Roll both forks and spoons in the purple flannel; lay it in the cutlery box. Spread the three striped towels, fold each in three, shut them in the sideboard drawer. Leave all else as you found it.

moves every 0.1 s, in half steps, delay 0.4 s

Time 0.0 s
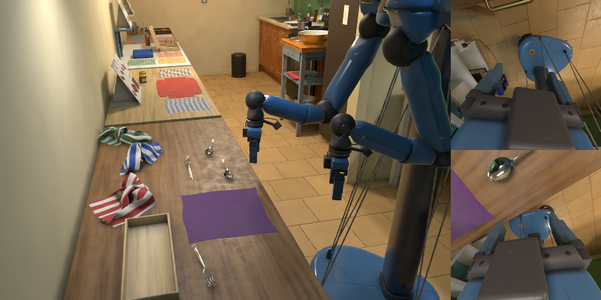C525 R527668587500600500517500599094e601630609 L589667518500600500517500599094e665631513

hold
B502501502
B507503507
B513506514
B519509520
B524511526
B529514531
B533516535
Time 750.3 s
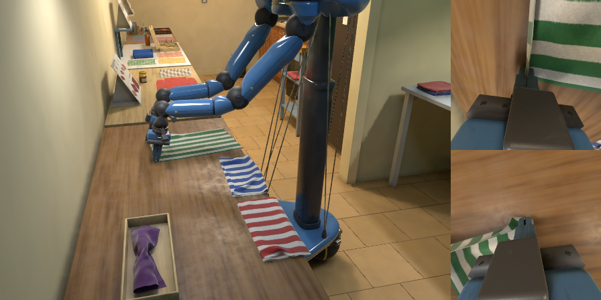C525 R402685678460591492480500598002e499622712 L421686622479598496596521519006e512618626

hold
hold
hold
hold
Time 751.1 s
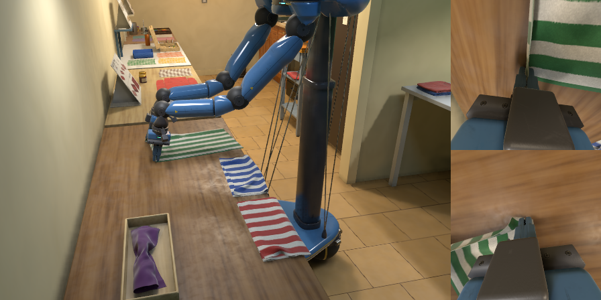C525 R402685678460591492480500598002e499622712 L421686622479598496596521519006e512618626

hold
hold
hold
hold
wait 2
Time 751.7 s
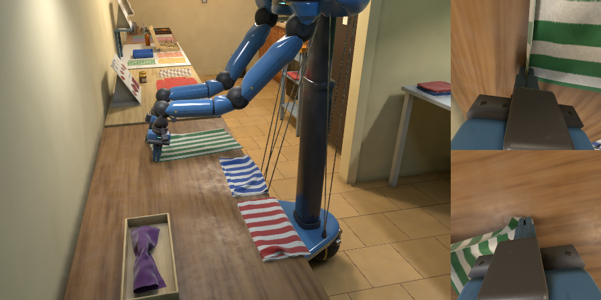C525 R402685678460591492480500598002e499622712 L421686621479598496596521519006e512618626

R500506500500500500540 L497500500500500500520
R500506503500500500540 L497500500499500502500
R500506503500500500540 L494498498499500504500
R499506504500500500540 L491498498498500506500
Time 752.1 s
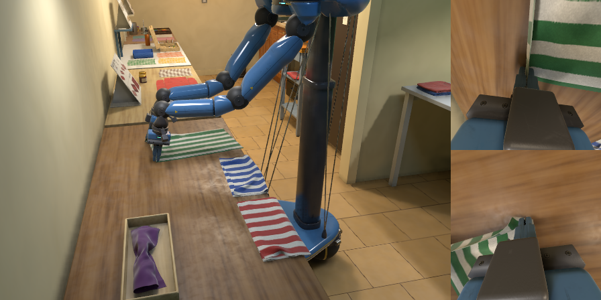C525 R402685678460591492480500598002e499622712 L421686621479598496596521519006e512618626

R498506509500500500540 L487498498498500506500
R497502510500500500538 L482496497498500506500
R498502513 L479496494498500506500
R498502513 L478496493500500507500
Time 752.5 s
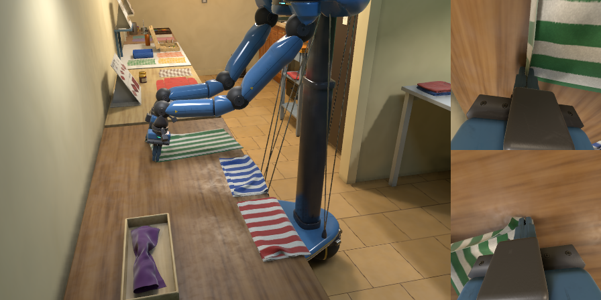C525 R402685678460591492480500598002e499622713 L420686621478597496596523519012e512618626

R498502513 L478496493500500507500
R499502512 L479498494498500506500
R499502512 L479498494498500506500
R499502512 L482498497498500506500
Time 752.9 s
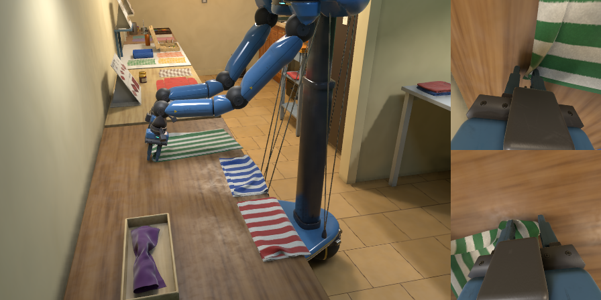C525 R402686681460591492480500598052e499622714 L417685621473596494594527518026e511617626

R500502510 L487498498499500504500
R501502508 L491498498500500503500
hold
hold
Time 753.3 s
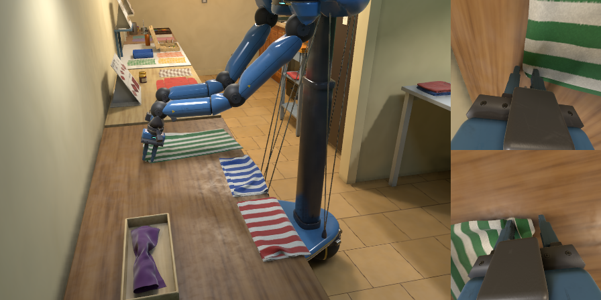C525 R401686683460591491480501598052e499623715 L412685619469595494593532518026e509615625

hold
hold
hold
L502500501
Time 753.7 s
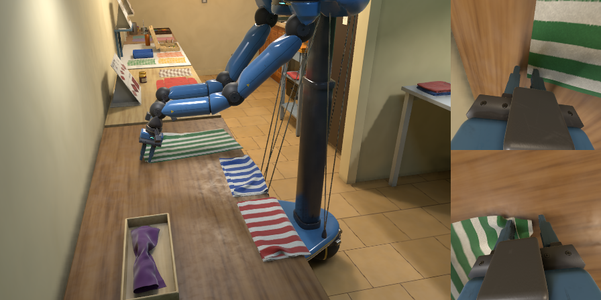C525 R401686685460591491480501598052e500623715 L410684619466594493592534518026e508614625

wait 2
L500500500
hold
L500500500500500500522
R500498500 L500496500
R500492500 L500492500500498500500
R500482500501500498500 L500486500502496501500
R500472500 L500482500502496501500
R500470500501500498500 L502480501504490501500
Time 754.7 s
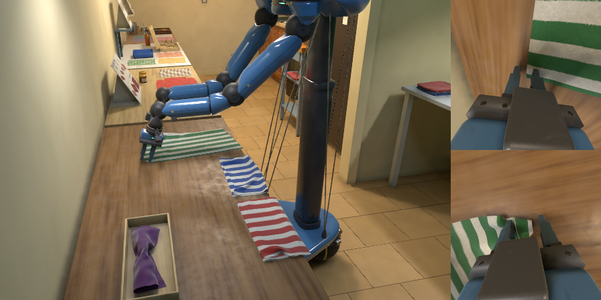C525 R401686685460591491480501598052e500623715 L410684619467594493592534518026e508614625

R503474500502500497500 L502478501507482500500
R503476500 L502478501509474502500
R502478501500500497500 L502480501512468504500
R504482501 L505482504512464504500
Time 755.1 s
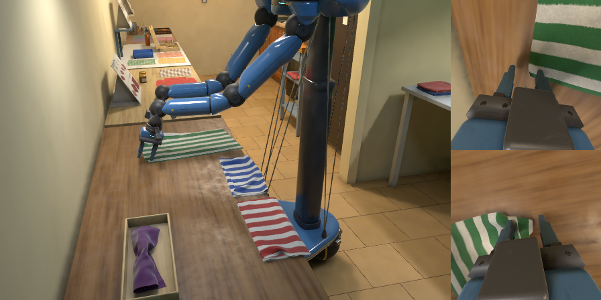C525 R401681685461592492480500598052e499623715 L410681619466594493591534522048e509615625

R503482500500500497500 L505482504512464504500
R506484499501500496500 L505484506513466502500
R504484501 L505486506513466502500
R506486499501500498500 L505486506513464502500
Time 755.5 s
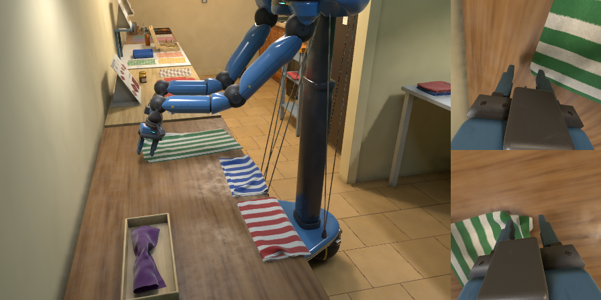C525 R401677685463593493480500598052e499622715 L410677619466594494585534540048e510616625

R507490500502500497500 L507488508512464504500
R506490499 L508490506512466504500
R506492499500500497500 L506492505513466502500
R507494500 L505492506513466502500
